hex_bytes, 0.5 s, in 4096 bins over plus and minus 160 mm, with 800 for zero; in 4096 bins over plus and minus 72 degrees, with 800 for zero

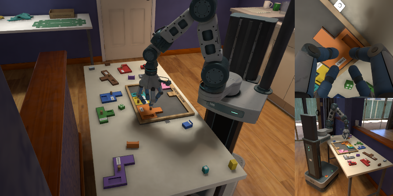R 27 624 907, -1 100 -1, -96 -2 -27, 35, tips 0 -27 158, 27 0 158, 0 27 158, -27 0 158. Base. Camera 729, 1 56 83, 100 -3 0

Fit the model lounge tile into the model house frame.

CC9B327A88057F58A9C4C800800800800800800800800800800800800800800800
